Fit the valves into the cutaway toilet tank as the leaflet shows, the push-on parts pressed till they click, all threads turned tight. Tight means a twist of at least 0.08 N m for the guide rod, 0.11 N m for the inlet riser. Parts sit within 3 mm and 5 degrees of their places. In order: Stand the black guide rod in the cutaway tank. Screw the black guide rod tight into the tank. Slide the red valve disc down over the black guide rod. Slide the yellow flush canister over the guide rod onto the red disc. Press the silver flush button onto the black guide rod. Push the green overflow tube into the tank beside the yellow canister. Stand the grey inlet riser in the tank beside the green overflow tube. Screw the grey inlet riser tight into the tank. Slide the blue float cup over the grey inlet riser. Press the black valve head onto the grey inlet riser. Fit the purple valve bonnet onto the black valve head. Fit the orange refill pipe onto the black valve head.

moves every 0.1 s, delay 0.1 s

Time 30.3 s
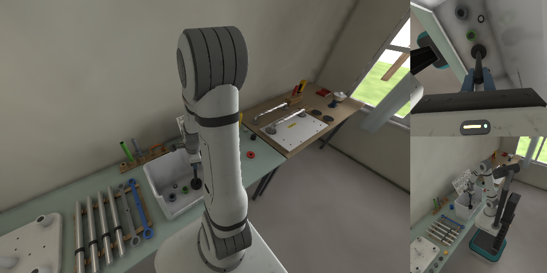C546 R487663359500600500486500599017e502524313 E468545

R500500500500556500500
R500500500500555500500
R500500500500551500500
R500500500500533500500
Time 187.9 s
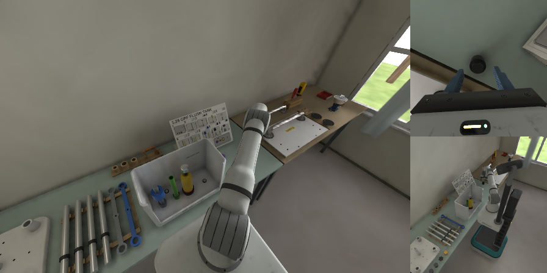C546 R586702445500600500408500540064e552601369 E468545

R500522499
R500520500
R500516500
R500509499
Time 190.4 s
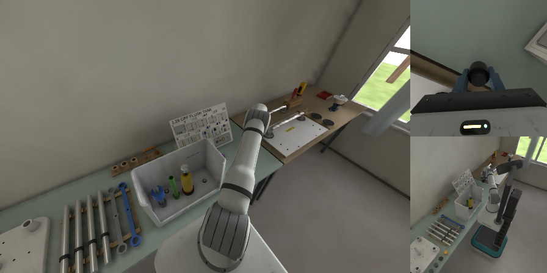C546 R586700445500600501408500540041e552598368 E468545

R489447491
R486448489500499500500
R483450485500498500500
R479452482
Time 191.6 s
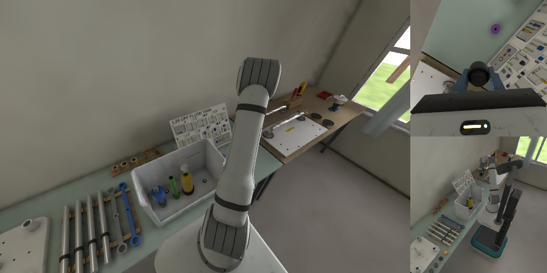C546 R556646421500600500404500529041e532543342 E468545

R459487466499494500500
R459489466499493501500
R458491466500492501500
R458492465500492500500
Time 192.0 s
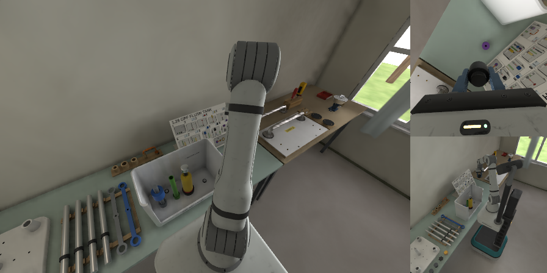C546 R539640407500600500402500519041e523532328 E468545

R458493465499491500500
R458493466499490500500
R459493466500490501500
R458492465500489501500
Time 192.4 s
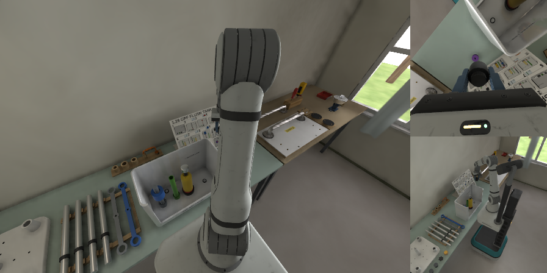C546 R518636391501600500400501504041e514523311 E468545

R458492465499488501500
R458493466499487500500
R458493466500487500500
R458492466500486501500
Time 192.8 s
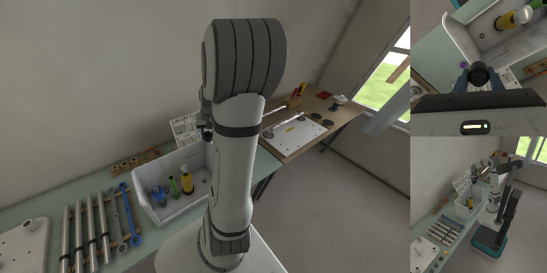C546 R502633378500600500401501489041e510521302 E468545

R459492465499485501500
R459493466499484500500
R458493466500484500500
R457492466500483501500
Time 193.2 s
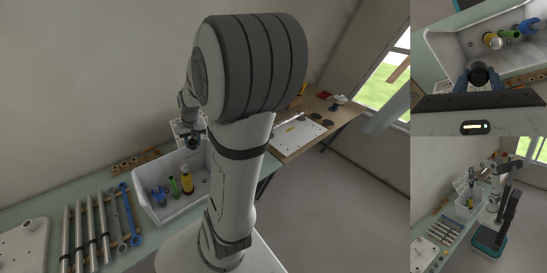C546 R482630362501600501406501465041e509518288 E468545

R457492466499482501500
R458492467499482501500
R458494467499482501500
R457496466499482501500
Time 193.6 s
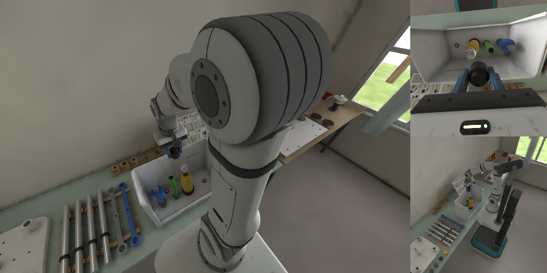C546 R466627349500600501417501445041e510518283 E468545

R458506468499482500500
R462518471500483500500
R470532478500488501500
R480540485499492501500
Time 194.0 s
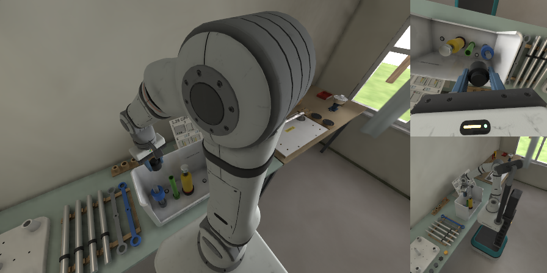C546 R447632334500600501436501423041e504518286 E468545

R489537493
R495527498
R499513499
hold
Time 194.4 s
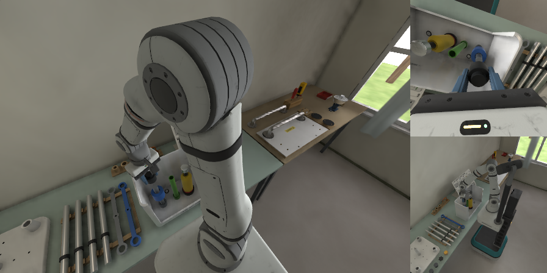C546 R443645331500600500439500420041e496520291 E468545

R500500500501499500500
hold
R500500500500500500500
R500501501
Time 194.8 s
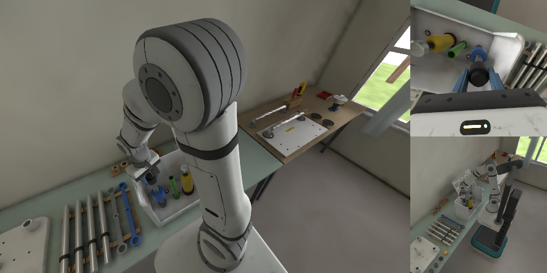C546 R443646331500600501440500420041e496520291 E468545

R500508501
R499516500
R499523500
R499525500
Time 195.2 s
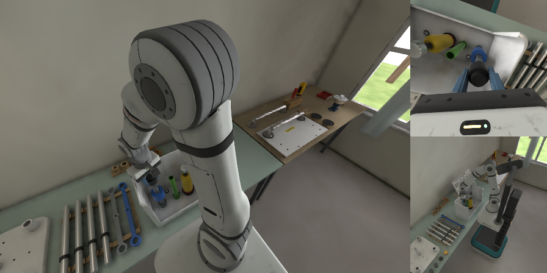C546 R443649331500600500440500420041e493521293 E468545

R500521500
R500515500
R500511500
R500510500
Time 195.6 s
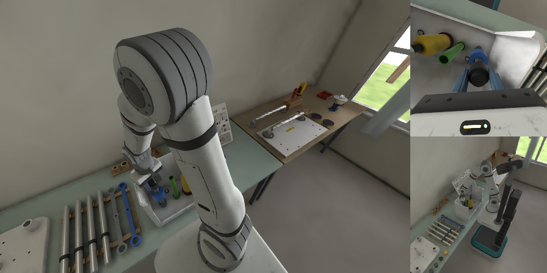C546 R443659331500600500440500420041e486524299 E468545

R500509500
R500509500
R501509500
R500511500
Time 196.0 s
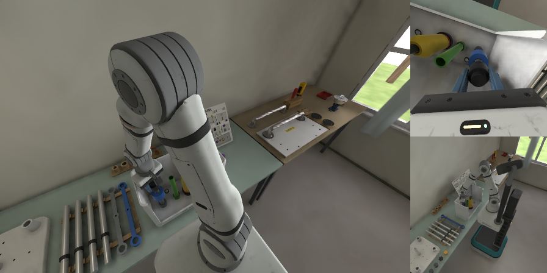C546 R442662332499600500440500420041e483525301 E468545

R500511500
R501513500
R501513500
hold
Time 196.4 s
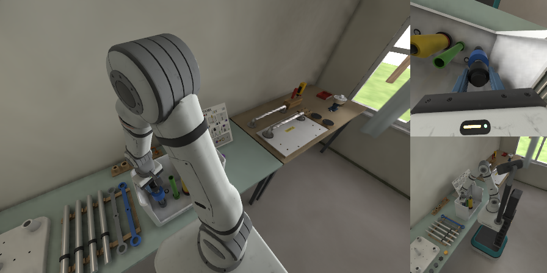C546 R442664332499600501440500420041e482525302 E468545

hold
R500504500
R500501500
R500499500
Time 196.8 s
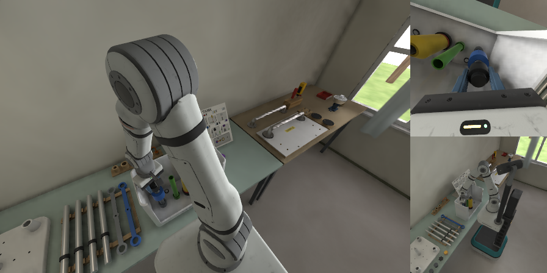C546 R442664332499600500440500420041e482525302 E468545

R500498500
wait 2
R500498500500500500514
R500497500
R500488500
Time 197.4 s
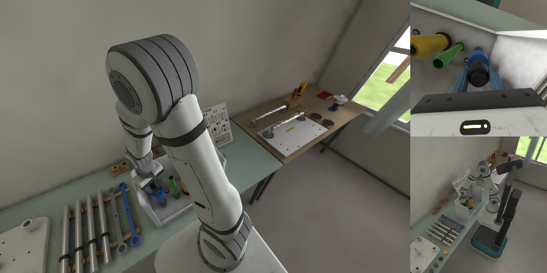C546 R443664331500600500440500420041e482525301 E468545

R500476500500500500523
R501464500
R502456501
R509452507500503500500
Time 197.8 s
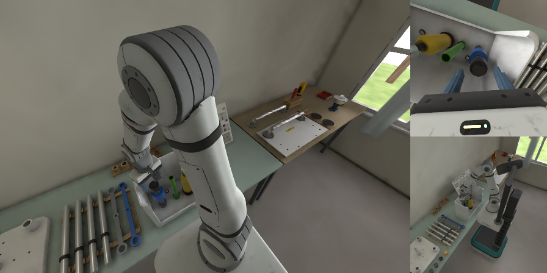C546 R443652332499600500440500420064e489522296 E468545

R517455515500508500500
R527466525500513500500
R535479532499516499500
R540489537499517499500
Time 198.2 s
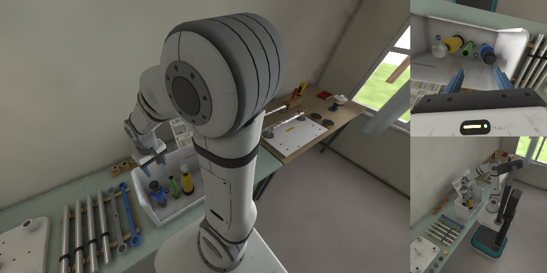C546 R451635339499600500429500429064e503519288 E468545

R541494539500518499500
R542497538501519499500
R542498538501519499500
R542498539500518500500
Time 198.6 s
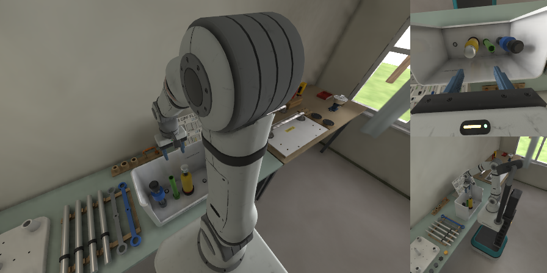C546 R469632355499600500413499451064e507518288 E468545

R541497540500517500500
R542498539501516499500
R542500539501516499500
R542503539500515499500
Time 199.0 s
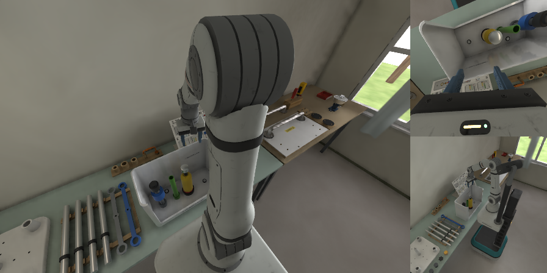C546 R487631371499600500404499473064e508519295 E468545

R542506540500514499500
R541512539500513499500
R540516537501512499500
R538523536501510499500
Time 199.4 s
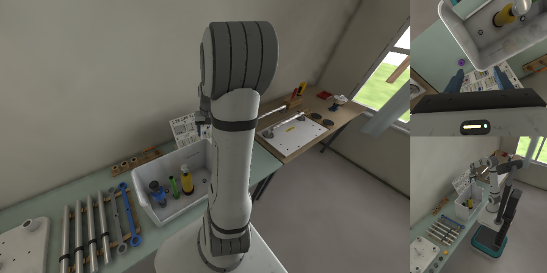C546 R505634387499600500400499493064e510522308 E468545

R536529534500509499500
R533536532500508500500
R529541528501507500500
R525546523501505499500
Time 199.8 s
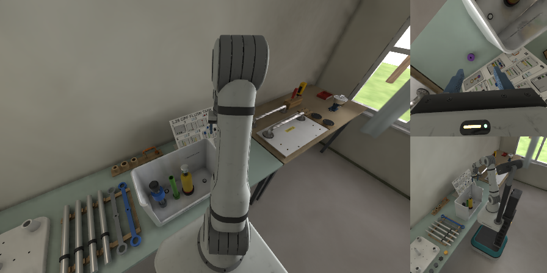C546 R520647400499600500400499506064e515529325 E468545

R520550519500504499500
R515554515500503500500
R511556511501502500500
R508556507501502500500
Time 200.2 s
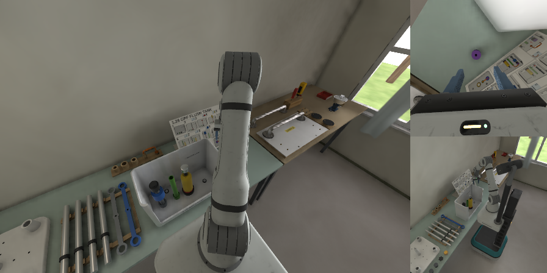C546 R528668408499600499401499512064e520540341 E468545

R505556505
R502555503
R501552501
R500541500
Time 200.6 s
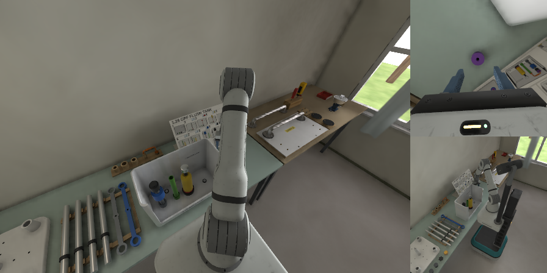C546 R530692409499600500401499513064e523554355 E468545

R500528500
R500514500
hold
hold
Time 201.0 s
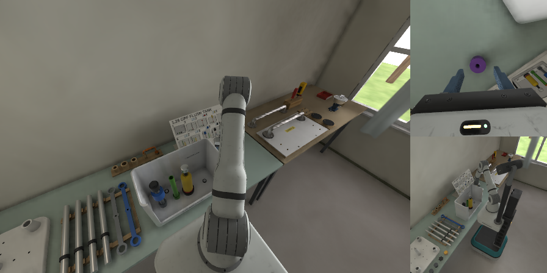C546 R530703410499600500401499513064e524563362 E468545

hold
hold
R500507500
R500514500
R501520500
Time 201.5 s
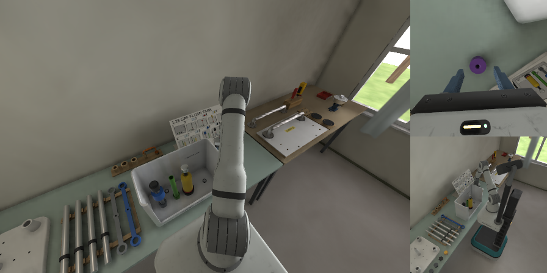C546 R530705410499600500401499513064e524564362 E468545

R501520499500500499500
R501519499
R500516500
R500510500
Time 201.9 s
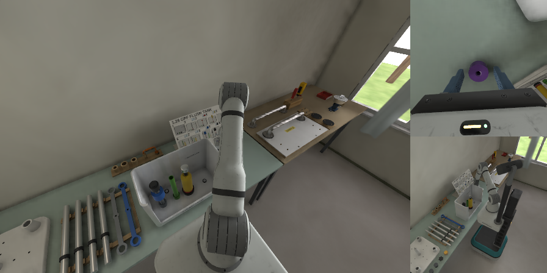C546 R531713409500600500401500513064e524570366 E468545

hold
hold
R500499500500500500460
R500500500500500500460
R500500500500500500460
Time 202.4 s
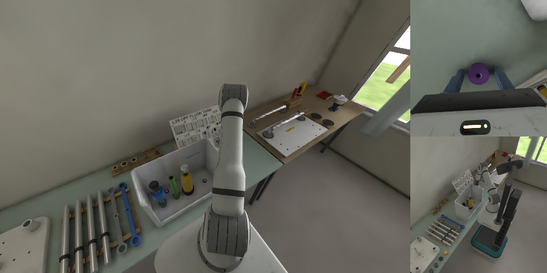C546 R531715409500600500401500513064e525572367 E468545

R500500500500500500460
R500499500500500500460
R500500500500500500460
R500500500500500500490
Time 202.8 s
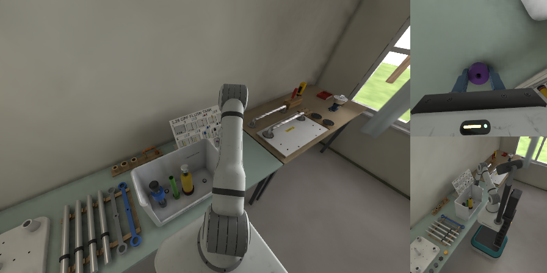C546 R531715409500600500401500513041e525572367 E468545

R500500500500500500490
R500500500500500500490
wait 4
R500489500
R500477500
R500462499
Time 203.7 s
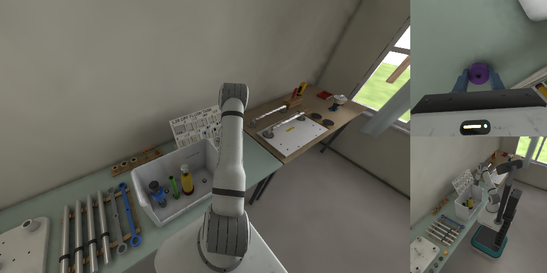C546 R531712409500600500401500513041e524571366 E468545

R500452499
R500445499
R500443499
R498443498
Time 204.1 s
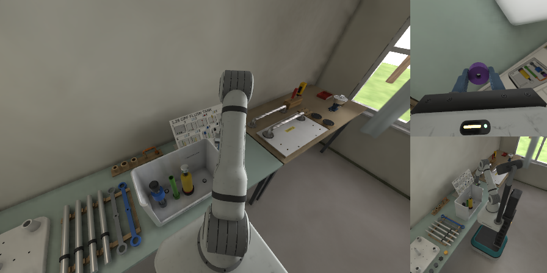C546 R531691409500600500401500513041e523557357 E468545

R496444497
R494445494500499500500
R491445491500498500500
R486447487499497500500
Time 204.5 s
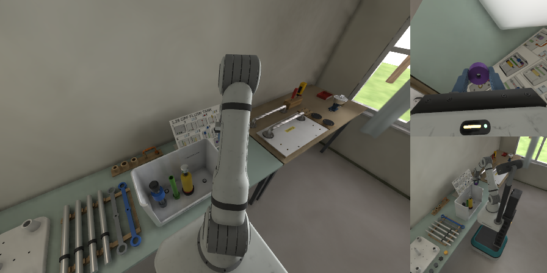C546 R529667407501600501401500512041e521542344 E468545

R482449484499496500500
R478454479500495501500
R473458475500494501500
R468465470499492500500
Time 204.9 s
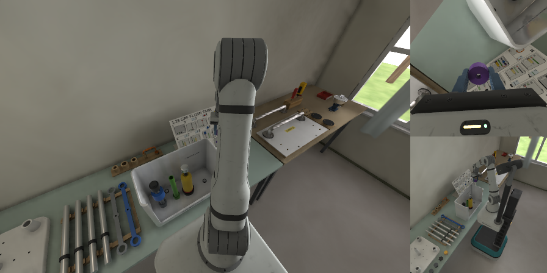C546 R519644399500600501400500505041e515528323 E468545

R465471468499491500500
R462478465500490500500
R461484463500489500500
R459491462499488501500
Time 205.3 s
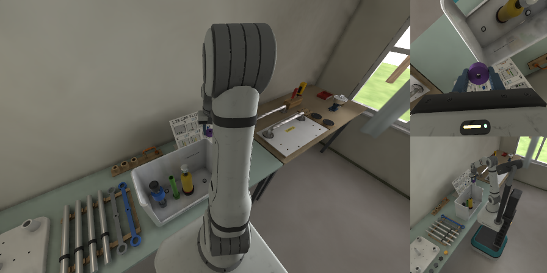C546 R505634386501600501400501492041e511523310 E468545

R458496463499487501500
R459500462500485500500
R458503461500484500500
R458505462499484501500
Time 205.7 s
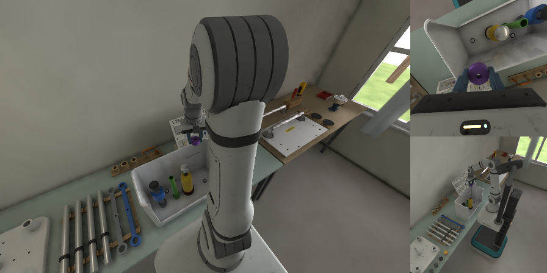C546 R484633368501600501405501469041e507519295 E468545

R458506463499484501500
R458506462499483501500
R458506462500482501500
R458506462500481501500
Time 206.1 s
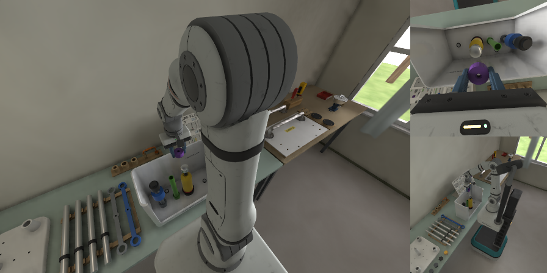C546 R466635352501600501415501447041e506519290 E468545

R458506462499481500500
R458506463499481500500
R461506465499483501500
R469505472500486501500
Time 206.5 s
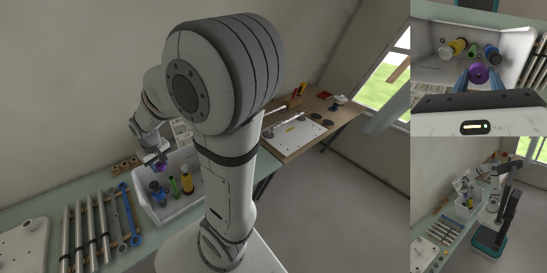C546 R451637338501600500431501428041e503519288 E468545

R478503481500490501500
R487502491
R495501497
hold
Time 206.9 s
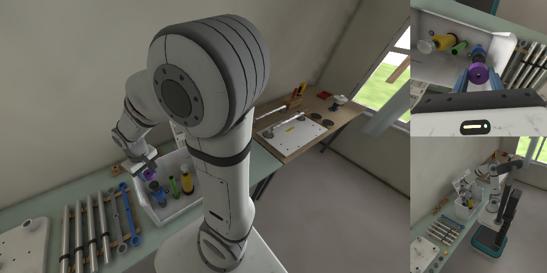C546 R443638331500600500440500420041e500519288 E468545

hold
R500508501
R500516501
R500524501
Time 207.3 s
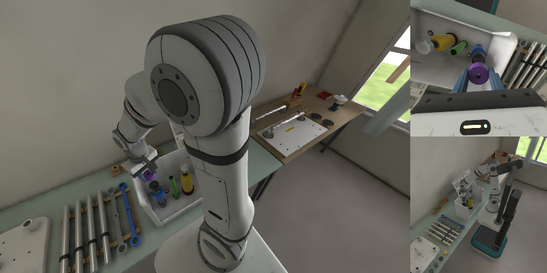C546 R443641331500600500439500420041e499519289 E468545

R500528501
R500525500
R500518500
R500512500
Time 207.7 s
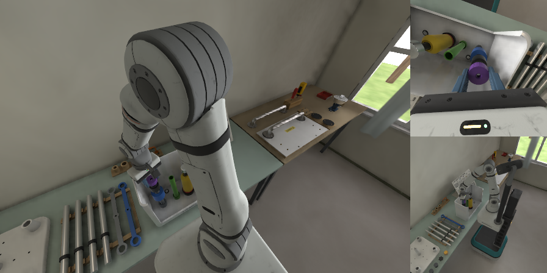C546 R443651331500600500439500420041e492521294 E468545

R500510500
R500509500
R500508500
R500509500
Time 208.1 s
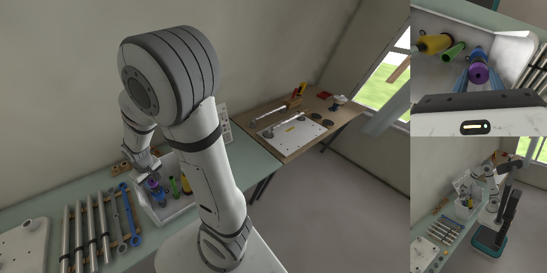C546 R443655332500600500439500420041e489522297 E468545

R500507500
R500509500
R500512500
hold
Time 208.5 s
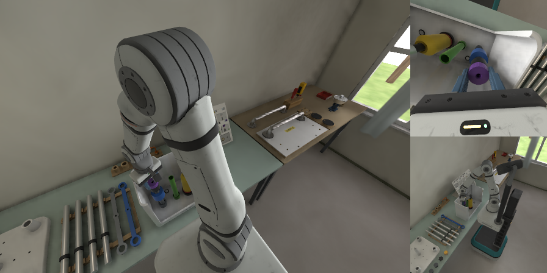C546 R442656332499600501440500420041e487523298 E468545

hold
R501511500499500499500
hold
hold
